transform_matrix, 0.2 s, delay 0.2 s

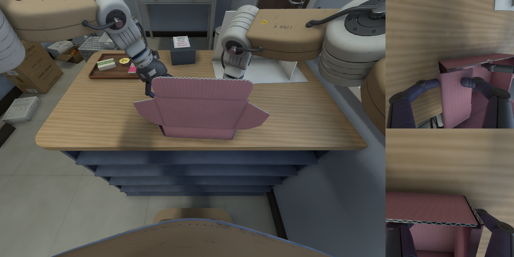R 492 -116 860, 0 3 -100, -5 -100 -3, 47, tips 0 -31 130, 0 32 131. L 507 81 926, -2 -38 -92, -5 -92 38, 37, tips 0 27 130, 0 -26 131. Base. Head 0 54. Camera 99 0 1311, 58 0 -82, 0 -100 0
right matrix: 0.999 -0.047 0.003 0.492 -0.047 -0.998 0.029 -0.116 0.001 -0.029 -1.000 0.860; gripper: 0.047; thumb: 0.000 -0.031 0.130; index: 0.000 0.032 0.131
left matrix: 0.998 -0.054 -0.020 0.507 -0.057 -0.922 -0.383 0.081 0.002 0.384 -0.923 0.926; gripper: 0.037; thumb: 0.000 0.027 0.130; index: 0.000 -0.026 0.131
base: 0.000 0.000 0.000
head: -0.001 0.951

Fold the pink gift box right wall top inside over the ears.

right matrix: 0.999 -0.048 0.001 0.491 -0.048 -0.999 0.018 -0.117 0.000 -0.018 -1.000 0.856; gripper: 0.032; thumb: 0.000 -0.031 0.132; index: 0.000 0.025 0.129
left matrix: 0.998 -0.053 -0.019 0.506 -0.056 -0.925 -0.375 0.074 0.002 0.375 -0.927 0.922; gripper: 0.036
